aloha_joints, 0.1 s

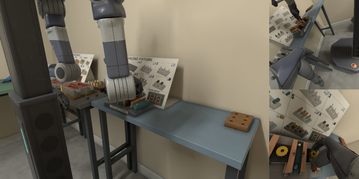R joints 71 4 -126 99 -32 -87 77, 355 -31 903, 0 1 -100, 93 -38 0, 19, tips 15 29 124, 23 62 124, 6 63 125, -10 43 56, -22 41 51. L joints 78 -13 30 93 24 -115 -151, 53 321 837, 0 0 -100, -70 71 0, 96, tips 15 12 123, 21 -106 124, 4 -106 125, -13 -107 122, -28 -104 102. Torso joints 735. Base. Camera -251 -640 1203, 68 67 -30, 69 -72 -4
[1.362, -0.223, 0.515, 1.625, 0.414, -2.007, -2.632, 1.00, 0.015, 0.012, 0.123, 0.021, -0.106, 0.124, 0.004, -0.106, 0.125, -0.013, -0.107, 0.122, -0.028, -0.104, 0.102, 1.242, 0.076, -2.199, 1.729, -0.562, -1.524, 1.336, 0.20, 0.015, 0.029, 0.124, 0.023, 0.062, 0.124, 0.006, 0.063, 0.125, -0.010, 0.043, 0.056, -0.022, 0.041, 0.051, 0.735, 0.000, 0.000, 0.000]

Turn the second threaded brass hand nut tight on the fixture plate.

[1.363, -0.224, 0.515, 1.625, 0.415, -2.005, -2.632, 1.00, 0.015, 0.012, 0.123, 0.021, -0.106, 0.124, 0.004, -0.106, 0.125, -0.013, -0.107, 0.122, -0.028, -0.104, 0.102, 1.250, -0.031, -2.154, 1.673, -0.669, -1.596, 1.407, 0.04, 0.017, 0.045, 0.120, 0.022, 0.058, 0.124, 0.006, 0.054, 0.121, -0.010, 0.042, 0.056, -0.021, 0.041, 0.051, 0.735, 0.000, 0.000, 0.000]
